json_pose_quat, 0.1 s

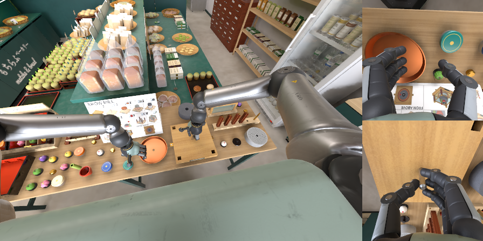R 455 -159 110, 6 0 -100, 98 17 6, 9, tips 0 -14 145, 23 5 145, 0 12 147, -23 5 145. L 392 199 100, -1 0 -100, 5 100 0, 62, tips 0 41 145, 23 -39 147, 0 -39 147, -23 -39 147. Base. Camera 125 -13 804, 54 -11 -83, -19 -98 0
{"right": {"position": [0.455, -0.159, 0.110], "rotation": [0.024, 0.644, 0.764, 0.020], "gripper": 0.009, "thumb": [0.000, -0.014, 0.145], "index": [0.023, 0.005, 0.145], "middle": [0.000, 0.012, 0.147], "ring": [-0.023, 0.005, 0.145]}, "left": {"position": [0.392, 0.199, 0.100], "rotation": [0.006, -0.026, -1.000, 0.001], "gripper": 0.062, "thumb": [0.000, 0.041, 0.145], "index": [0.023, -0.039, 0.147], "middle": [0.000, -0.039, 0.147], "ring": [-0.023, -0.039, 0.147]}, "base": [0.000, 0.000, 0.000]}

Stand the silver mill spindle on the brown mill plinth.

{"right": {"position": [0.455, -0.158, 0.110], "gripper": 0.000, "thumb": [0.000, -0.008, 0.142], "middle": [0.000, 0.004, 0.144]}, "left": {"position": [0.392, 0.200, 0.100], "thumb": [0.000, 0.040, 0.145]}}
